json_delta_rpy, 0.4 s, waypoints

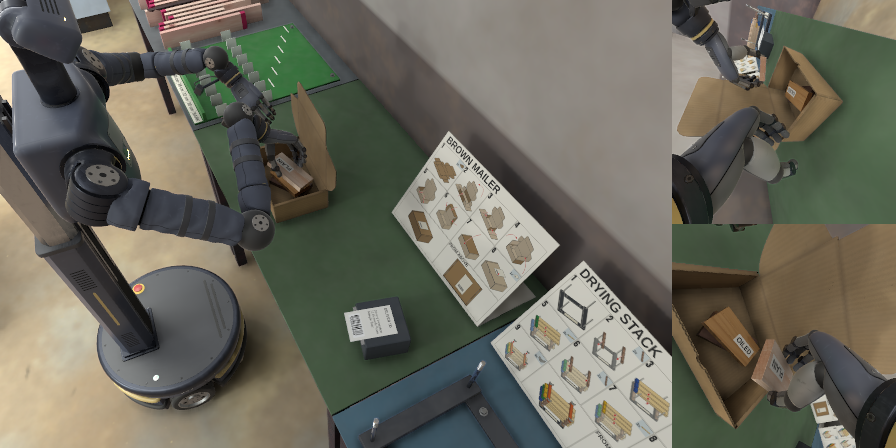R 516 -59 946, 9 -44 -89, 91 39 -10, 53, tips 15 10 124, 21 79 125, 4 78 125, -12 70 121, -28 74 109. L 516 190 929, 50 -1 -87, -5 100 -3, 37, tips 15 -21 124, 21 -72 125, 4 -73 125, -13 -73 122, -27 -75 109. Base. Camera 261 -1010 1933, 24 57 -79, 92 -39 0

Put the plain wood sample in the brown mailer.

{"right": {"position": {"x": 13.8, "y": 70.3, "z": -34.9}, "rotation": {"roll": -5.9, "pitch": -11.7, "yaw": -5.3}, "grip": 0.40, "thumb": {"thumb_x": 1.8, "thumb_y": 21.8, "thumb_z": -3.0}, "index": {"index_x": -0.3, "index_y": -17.8, "index_z": -3.1}, "middle": {"middle_x": 0.0, "middle_y": -4.7, "middle_z": -1.5}, "ring": {"ring_x": 0.0, "ring_y": 0.8, "ring_z": 0.0}, "little": {"little_x": 0.0, "little_y": -0.2, "little_z": 0.0}}, "left": {"position": {"x": -0.2, "y": -0.1, "z": 0.1}, "thumb": {"thumb_x": 0.0, "thumb_y": 0.3, "thumb_z": 0.0}, "index": {"index_x": 0.0, "index_y": -0.1, "index_z": -0.5}, "middle": {"middle_x": 0.0, "middle_y": -0.4, "middle_z": -0.1}, "ring": {"ring_x": 0.0, "ring_y": -0.8, "ring_z": 0.0}, "little": {"little_x": -0.1, "little_y": -0.2, "little_z": 0.0}}}
